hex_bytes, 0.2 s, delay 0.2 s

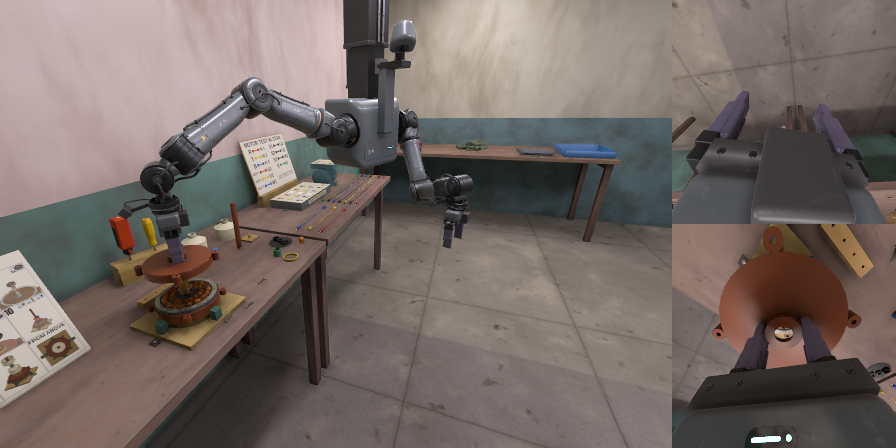R -433 377 735, 0 100 0, -46 0 89, 47. L 423 507 1054, 0 100 0, -65 0 -76, 94. Base. Camera 1374, -1 38 93, 100 3 0

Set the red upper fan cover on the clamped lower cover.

7EE80C8417FF7FE81C9B4800800800800800800000800800800
